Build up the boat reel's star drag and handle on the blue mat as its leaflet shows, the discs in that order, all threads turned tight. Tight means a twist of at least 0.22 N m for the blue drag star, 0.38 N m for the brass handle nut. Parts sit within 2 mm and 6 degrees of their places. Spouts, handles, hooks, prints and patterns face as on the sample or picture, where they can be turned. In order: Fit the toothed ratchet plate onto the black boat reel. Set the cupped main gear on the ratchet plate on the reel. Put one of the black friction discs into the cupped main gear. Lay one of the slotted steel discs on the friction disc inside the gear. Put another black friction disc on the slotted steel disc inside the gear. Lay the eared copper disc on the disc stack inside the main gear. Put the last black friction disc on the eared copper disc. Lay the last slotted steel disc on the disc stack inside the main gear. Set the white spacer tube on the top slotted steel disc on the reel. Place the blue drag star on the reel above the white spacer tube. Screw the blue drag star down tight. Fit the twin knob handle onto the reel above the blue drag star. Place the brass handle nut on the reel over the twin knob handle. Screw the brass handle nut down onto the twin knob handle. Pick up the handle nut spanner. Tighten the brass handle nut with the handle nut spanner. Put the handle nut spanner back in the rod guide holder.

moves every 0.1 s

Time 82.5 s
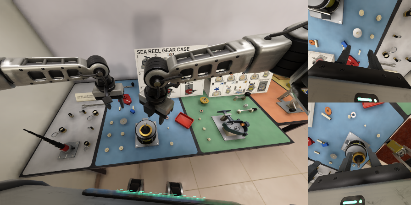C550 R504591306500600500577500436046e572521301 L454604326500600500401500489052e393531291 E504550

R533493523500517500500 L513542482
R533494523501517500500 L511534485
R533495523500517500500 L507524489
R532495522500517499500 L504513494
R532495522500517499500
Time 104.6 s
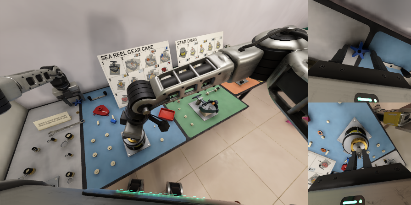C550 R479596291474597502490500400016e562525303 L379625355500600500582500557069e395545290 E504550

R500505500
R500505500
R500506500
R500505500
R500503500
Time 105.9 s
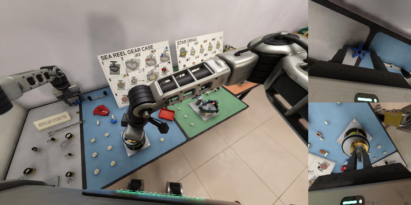C550 R479599291474597502490500400016e562527303 L378625356500600500582500557069e395545290 E504550

hold
R500500500500500500511 L500500499501500500460
L500500500501500500460
L500500500500500500460
L501500500499500500490
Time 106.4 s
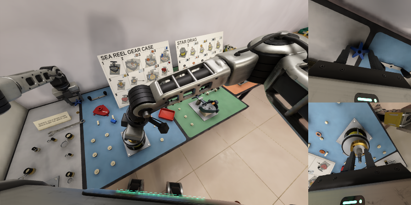C550 R479599291474597502490500400027e562527303 L378625355500600501582500557054e395545290 E504550

R500496500 L501496499500500500490
R500490500 L502489499500499500490
R500479500 L508479495500495500500
R501466501 L519471488500490500500
R504457503500500499500 L528470481500485500500e476476476
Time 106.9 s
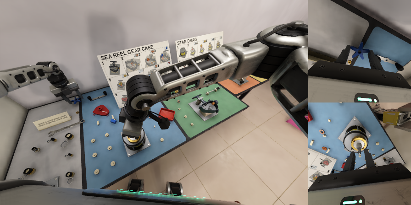C550 R479590291474597502490500400027e563522303 L383617353499600501577500564054e388539284 E504550

R508453506500500498500 L536473476500480499500
R516460513500500497500 L542478473499477499500
R528473522500500496500 L543481472499477499500
R536489529499500495500 L544483473500477499500
R539503531499500494500 L545484472500476500500
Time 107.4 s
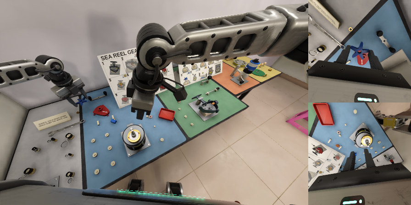C550 R489573299479598502490500400027e574513300 L402606340500600501549499587054e380532273 E504550

R540511532499500493500 L545484472499476500500
R540513532500500493500 L544483472499476499500
R540513532500500493500 L544483473499476499500
R541513531500500493500 L544484472499476499500
R539512531500500494500 L544484473500476500500e504493510
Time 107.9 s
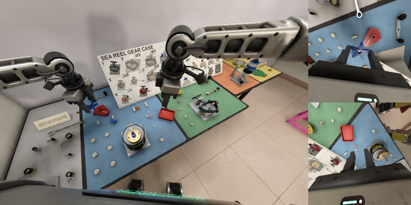C550 R513579318492600501490500400027e586517296 L429596323500600500502500600054e379531272 E504550

R536511529499500494500 L544484473500476500500
R529509523499500495500 L543483472499475499500
R520507516500500497500e504499498 L543484472499475499500
R512503509501500498500 L544484472500476500500
R505501504 L544483473500476500500
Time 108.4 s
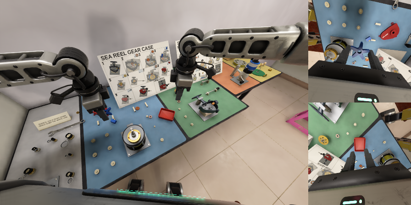C550 R527583329500600500491500400027e590518294 L453587308500600501458499591054e386527282 E504550

L543485473500476499500
L544487472500475499500
L542495473499476500500e538493533
L539506476499478500500
L529515482500484499500
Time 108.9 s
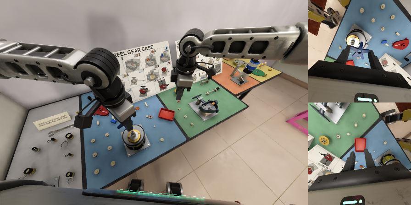C550 R527583329500600500491500400027e590518294 L476583293499600500423499564054e404525300 E504550

L514518491500492499500
L504514497
L501506500500499500500
L500501500
hold
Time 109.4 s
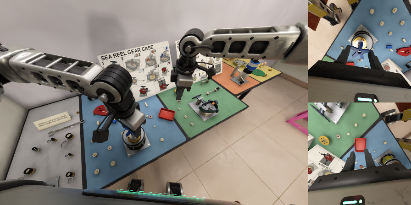C550 R527583329500600500491500400027e590518294 L480589291500600500419500558054e409528302 E504550

hold
hold
L499501501
L499503502
L500505501
L500506500
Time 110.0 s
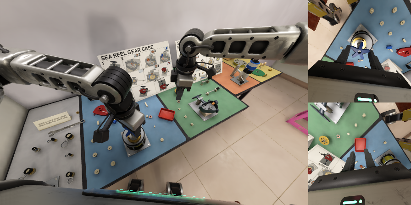C550 R527583329500600500491500400027e590518294 L479590291500600500419499558054e409529302 E504550

L500505500
L500505500
L500505500
L500506500
L500506500
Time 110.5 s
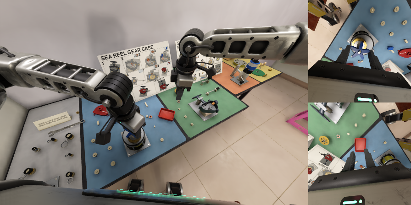C550 R527583329500600500491500400027e590518294 L479593291500600500419500558054e409531302 E504550

L500505500
L500505500
L500506500
L500505500
L500504500
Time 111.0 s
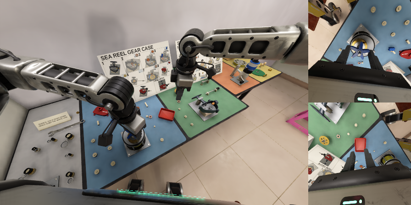C550 R527583329500600500491500400027e590518294 L479596291500600500419500558054e409532302 E504550

hold
hold
L499503500500516500500
L499503500500533500500
L499503500500544500500e499495500
L499503501500551500500
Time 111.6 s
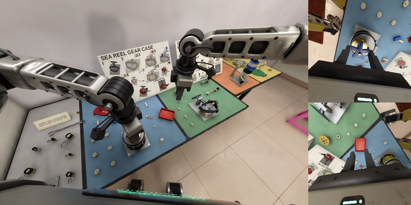C550 R527584329500600500491500400027e590518294 L479596291500600500449500586054e409532302 E504550

L499503501500555500500
L500503501500555500500
L500503501500555500500
L500503501500554500500e501494502
L500503501500548500500
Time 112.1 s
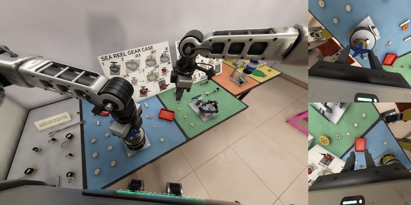C550 R527584329500600500491500400027e590519294 L479597292500600500538500593054e409529303 E504550

L500503501500540500500
L500503501500523500500
L500503501500508500500
hold
hold
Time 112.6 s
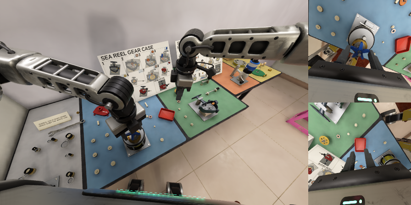C550 R527584329500600500491500400027e590518294 L480596292500600500576500565054e409527303 E504550

L500500500
hold
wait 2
L500500500500500500514
hold
hold
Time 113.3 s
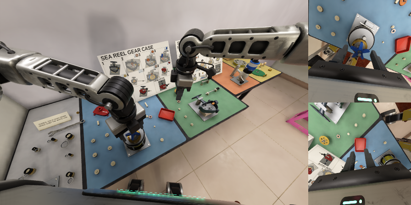C550 R527584329500600500491500400027e590518294 L479596291500600500576500565068e409527303 E504550

hold
L503500500
L509500499
R500500500 L510500501500499500500
L500500507500497500500
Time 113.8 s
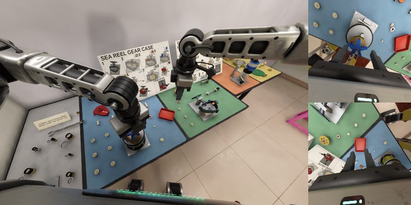C550 R527584329500600500491500400027e590518294 L482596292500600500575500566068e412528304 E504550

L491500514500495500500
L487500522500494500500
L492500526500494500500
L503500527500494500500
L514500523501494500500
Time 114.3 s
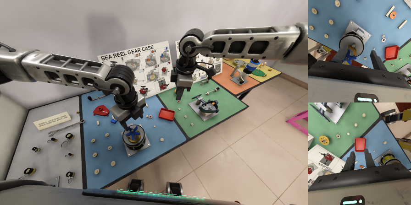C550 R527583329500600500491500400027e590518294 L480596304500600500567500574068e408528302 E504550

L522500515501494500500
L525500505500494500500
L524500495500494500500
L520500486500494500500
L516500480500494500500
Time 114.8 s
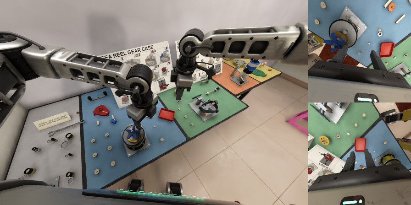C550 R527584329500600500491500400027e590518294 L492596303500600500558500581068e420529307 E504550

L508500476500494500500e510499504
L495500474500494499500e498498499
L484500477500494499500
L476500486500494500500
L472501495499494500500
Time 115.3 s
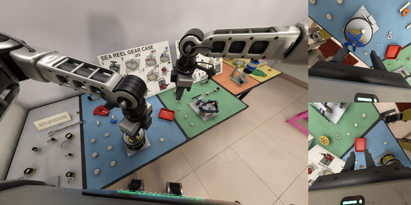C550 R527583329500600500491500400027e590518294 L486596292500600500549499587068e417528306 E504550

L472501505500494500500
L474500513500494501500
L479500521500494501500
L488500526500494500500
L499500528500494500500
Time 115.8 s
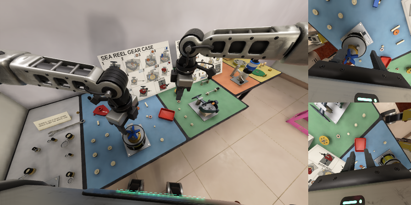C550 R527583329500600500491500400027e590518294 L475596300500600500539500592068e404528300 E504550

L509500525500494500500
L519500518500494500500
L525500508500494500500
L526499499501494500500e525499513
L523499492501494500500e522496510
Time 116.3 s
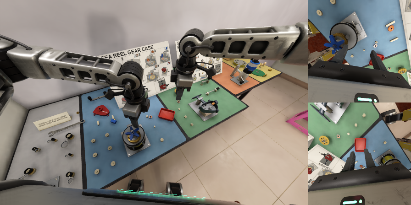C550 R527584329500600500491500400027e590518294 L486596307500600500527500596068e414528305 E504550

L518500483500494500500
L510501476500494500500
L500500473500494499500
L489500475500493499500
L479500483500493500500
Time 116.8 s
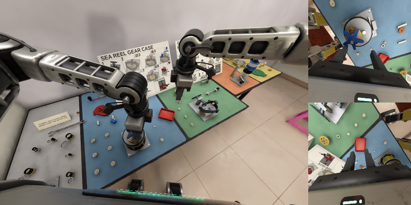C550 R527584329500600500491500400027e590518294 L486596295500600501515499599068e417528306 E504550

L477500490499495500500
L486500496
hold
hold
hold
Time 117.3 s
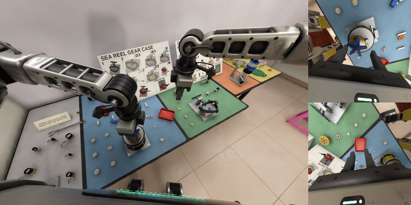C550 R527584329500600500491500400027e590518294 L482596294500600500512500599068e411528304 E504550

hold
L488500502500497500500
L477501505500495500500
L474501512500494500500
L480500520500494501500
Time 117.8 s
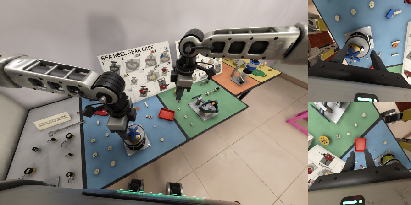C550 R527584329500600500491500400027e590518294 L473596297501600500504500600068e403528299 E504550

L491499527500494501500
L502499528501494500500
L513500522501494500500
L521500514500494500500
L525500506500494500500e524499515
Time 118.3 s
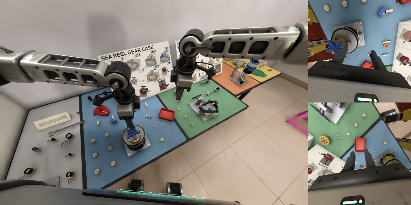C550 R527584329500600500491500400027e590518294 L478596308500600500493500600068e406529301 E504550

L525500500500494500500e524499514
L521500490500493500500e519499510
L516500480500494499500
L507500474501494499500
L498500472500494500500
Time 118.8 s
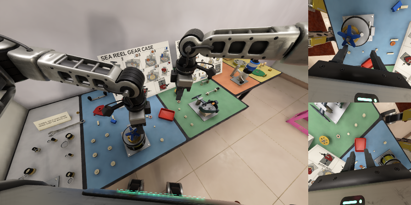C550 R527584329500600500491500400027e590518294 L486596300500600501481499598068e415528305 E504550

L486500477500494500500
L476500484500494500500
L471500490499494500500
L471501495499494500500
L474501506500494501500
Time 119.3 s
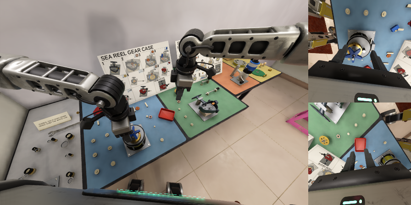C550 R527584329500600500491500400027e590518294 L473596294501600500470500595068e403529299 E504550

L479500518500494501500
L487500526500494500500
L496500527500494500500
L508500523500494500500
L518499517500494500500e519498515
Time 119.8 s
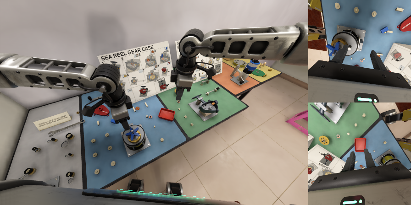C550 R527584329500600500491500400027e590518294 L471596306500600500459501591068e399529296 E504550

L524499510500494500500e523498517
L525500505501494500500e524499516
L523500494501494500500
L519500483500494500500
L511500475500494500500
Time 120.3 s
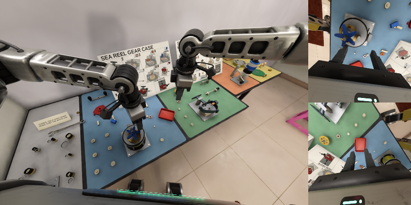C550 R527584329500600500491500400027e590518294 L482596303500600500449500586068e411529303 E504550

L502500472500494499500
L492500477500494499500
L486500486500494500500
L488500493499494501500
L494500496499494501500
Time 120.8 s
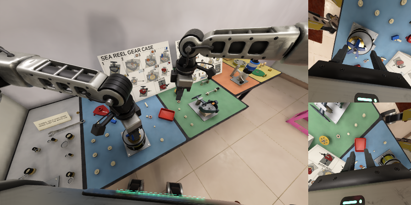C550 R527584329500600500491500400027e590518294 L478596294500600500439500579068e408529302 E504550

L504502495
L512504495
L510503497
hold
hold
